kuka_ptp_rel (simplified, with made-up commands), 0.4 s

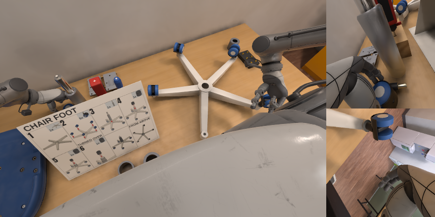R joints 11 98 -49 118 117 -95 116, 193 -477 202, -51 79 -35, -64 -62 -46, 80, tips 11 3 134, 26 99 135, 7 99 135, -11 44 71. L joints 55 49 -76 76 113 -41 -49, 646 228 41, -13 -6 -99, -37 93 0, 69, tips 11 -7 134, 26 -93 136, 7 -92 135, -11 -43 72. Torso joints 772. Base. Camera 113 -30 731, 42 -21 -88, -44 -90 0

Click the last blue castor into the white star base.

R: PTP_REL {A1 -0.05, A2 -0.27, A3 -0.08, A4 -0.16, A5 -0.22, A6 0.04, A7 0.03}
R: GRIP(79.7)
L: PTP_REL {A1 0.01, A2 -0.74, A3 -0.99, A4 -1.24, A5 1.12, A6 0.71, A7 -1.33}
L: GRIP(33.4)
L: SET_thumb({thumb_x 1.9, thumb_y -12.4, thumb_z 0.0})
L: SET_index({index_x 0.0, index_y 14.0, index_z 0.0})
L: SET_middle({middle_x 0.0, middle_y 8.6, middle_z 0.1})
SET_torso({t1 2.1})
